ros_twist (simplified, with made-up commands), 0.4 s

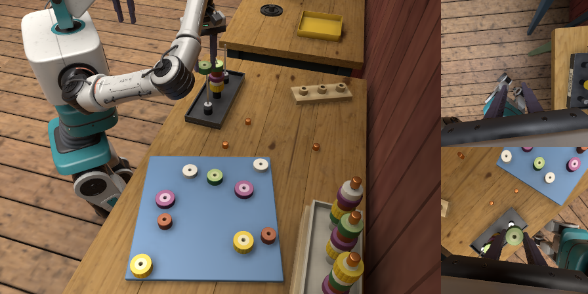R 433 -217 234, -1 -1 -100, -100 7 0, 46. L 283 193 239, 1 0 -100, 79 -62 1, 40. Base. Camera 76 -1103 870, 29 62 -73, 91 -42 0

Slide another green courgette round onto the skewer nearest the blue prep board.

right_twist: {linear: {x: 0.024, y: 0.040, z: -0.027}, angular: {x: 0.00, y: 0.00, z: 0.00}}
right_gripper: {position: 0.044}
left_twist: {linear: {x: 0.000, y: 0.000, z: 0.000}, angular: {x: 0.00, y: 0.00, z: 0.00}}
left_gripper: {position: 0.040}
cmd_vel: {linear: {x: 0.000, y: 0.000}, angular: {z: 0.000}}
